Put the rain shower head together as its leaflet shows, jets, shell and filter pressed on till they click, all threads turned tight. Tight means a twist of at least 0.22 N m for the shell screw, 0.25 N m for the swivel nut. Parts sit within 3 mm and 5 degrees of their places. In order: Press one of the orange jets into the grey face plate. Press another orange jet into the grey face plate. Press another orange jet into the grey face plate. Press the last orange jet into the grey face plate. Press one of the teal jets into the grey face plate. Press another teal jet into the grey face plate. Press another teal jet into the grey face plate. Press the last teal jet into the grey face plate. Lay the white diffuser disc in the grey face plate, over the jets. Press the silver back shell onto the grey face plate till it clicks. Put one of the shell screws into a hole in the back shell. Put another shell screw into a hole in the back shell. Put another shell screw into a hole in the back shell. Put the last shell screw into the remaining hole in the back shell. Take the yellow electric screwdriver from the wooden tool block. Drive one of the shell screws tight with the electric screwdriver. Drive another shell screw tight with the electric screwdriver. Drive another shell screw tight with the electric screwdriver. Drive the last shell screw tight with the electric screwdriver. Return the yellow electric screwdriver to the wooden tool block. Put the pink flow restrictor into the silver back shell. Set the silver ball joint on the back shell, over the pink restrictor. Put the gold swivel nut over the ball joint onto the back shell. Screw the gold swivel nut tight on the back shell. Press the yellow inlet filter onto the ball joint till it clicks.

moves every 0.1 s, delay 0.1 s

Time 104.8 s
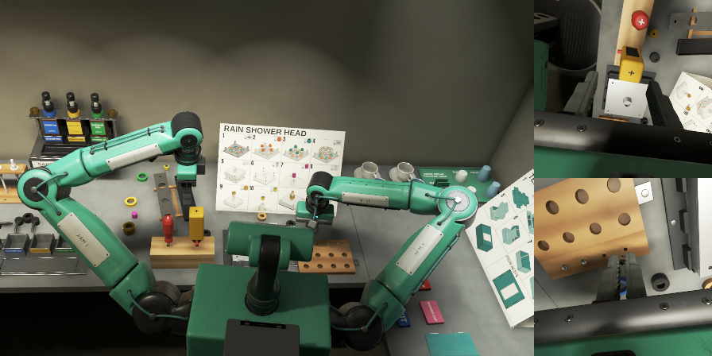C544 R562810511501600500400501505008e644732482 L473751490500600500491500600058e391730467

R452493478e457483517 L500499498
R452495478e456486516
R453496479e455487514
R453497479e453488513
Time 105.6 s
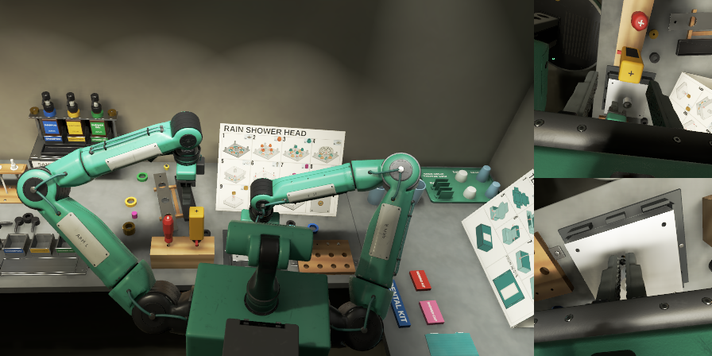C544 R520807495501600500400501505008e604720494 L473751490500600500491500600058e391730467

R476510489
R489508494
hold
hold
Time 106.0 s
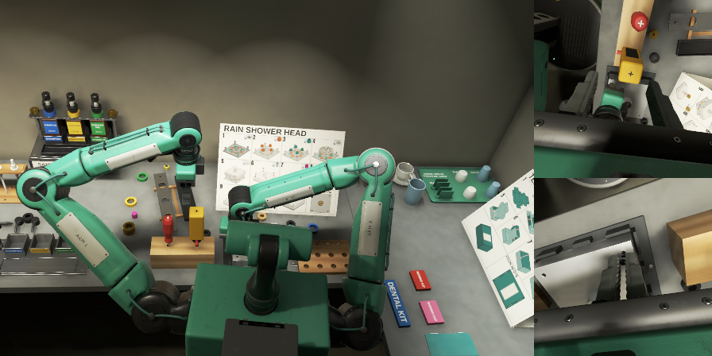C544 R510811491500600500400500505008e596721496 L473751490500600500491500600058e391730467

hold
hold
R501499499
hold
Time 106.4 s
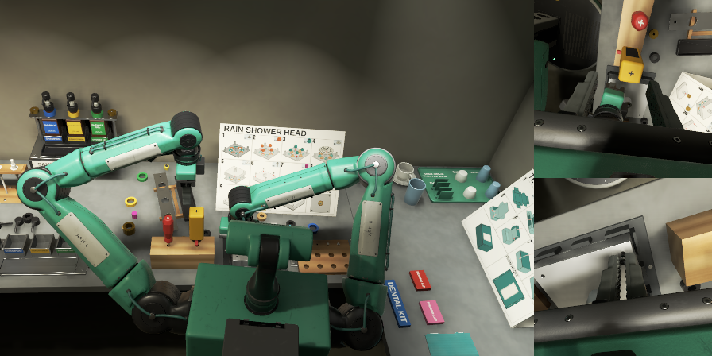C544 R510810491500600500400500505008e596721496 L473751490500600500491500600058e391730467

R502499499
hold
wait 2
R501503499
R501506498
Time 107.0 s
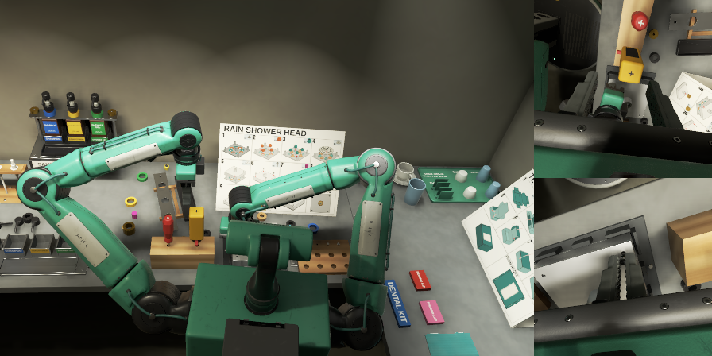C544 R510810491500600500400500505008e596721496 L473751490500600500491500600058e391730467

R501507499
R501505500
R501503500
R500502499
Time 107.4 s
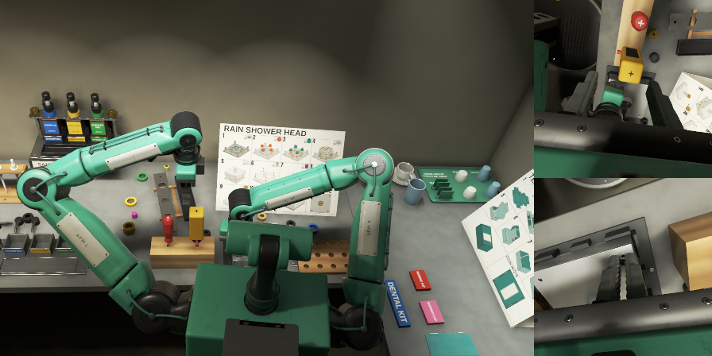C544 R510813492500600500400500505008e596722497 L473751490500600500491500600058e391730467

hold
hold
hold
R502501499
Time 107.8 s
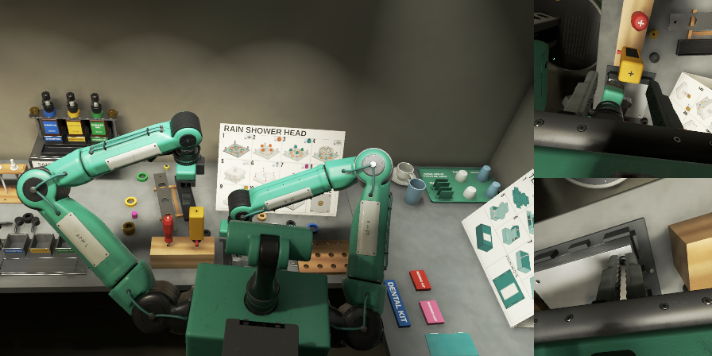C544 R510814492500600500400500505008e595722497 L473751490500600500491500600058e391730467

R502502499500500500510
R501502499500500500508
hold
hold
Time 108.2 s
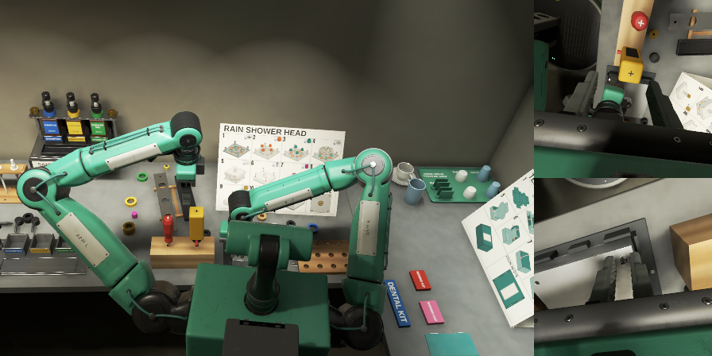C544 R510815492500600500400500505016e595723497 L473751490500600500491500600058e391730467

R502496499
R507483501e511493494
R514470504
R527469509
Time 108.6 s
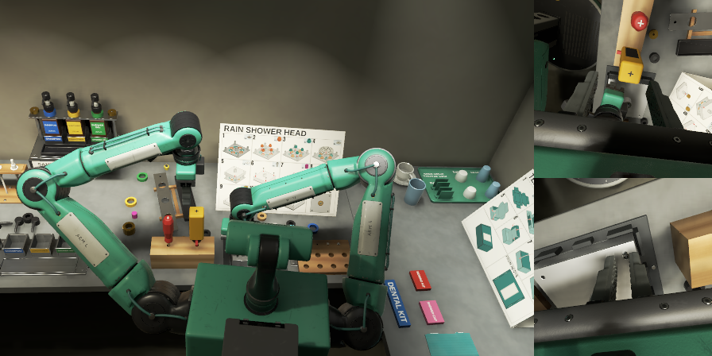C544 R513808492500600500400500505016e600720495 L473751490500600500491500600058e391730467

R540476514500500500505
R548484518e552503489
R549489519e552505487
R549493518e550509487
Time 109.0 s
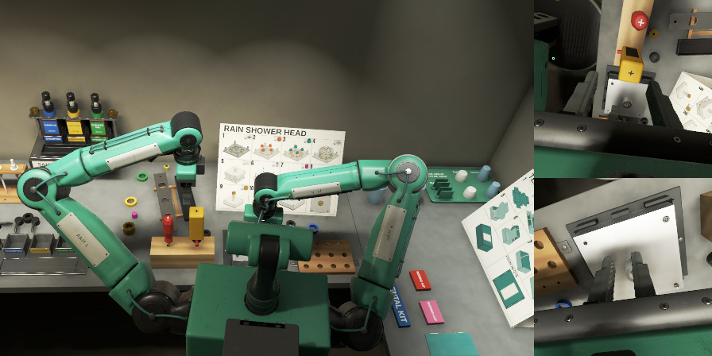C544 R532801499500600500400500505021e621721489 L473751490500600500491500600058e391730467

R550495518e549513486
R550498518e547516486
R551501519e545518484
R550503518e543519483
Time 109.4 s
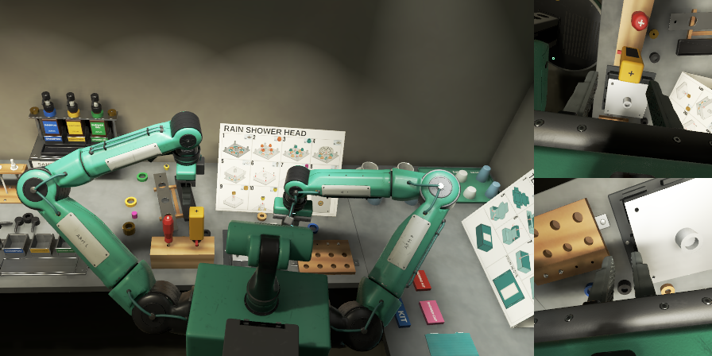C544 R554800506500600500400500505021e641728481 L473751490500600500491500600058e390730467

R549506518e539519482
R547511518e536522484
R545517517e532524485
R540526515e527525489
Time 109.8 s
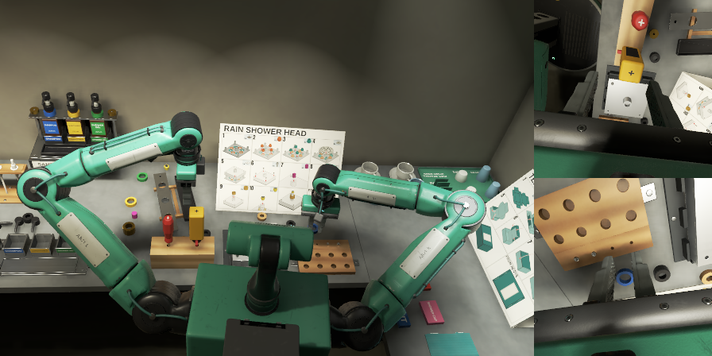C544 R574805513500600500400500505021e657737473 L473751490500600500491500600058e390730467

R534533513e522524492
R521535508501500500500e512519498
R510530503
R503517500
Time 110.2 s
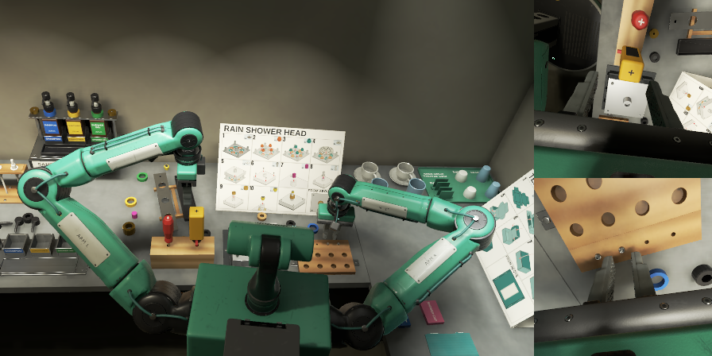C544 R585819517500600500400500504021e664746471 L473751490500600500491500600058e390730467

R500505499
hold
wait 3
R499499500
hold
